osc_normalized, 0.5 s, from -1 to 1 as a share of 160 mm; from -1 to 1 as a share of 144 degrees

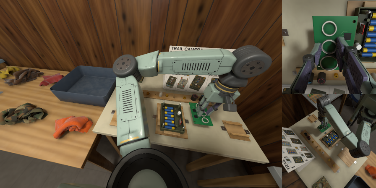R 526 -244 120, 1 -1 -100, 2 100 -1, 30. Base. Camera 236 12 490, 69 10 -71, 15 -99 0

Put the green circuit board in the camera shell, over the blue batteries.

[0.027, 0.718, -0.171, 0.000, 0.000, 0.000, 0.65, 0.000, 0.000, 0.000]
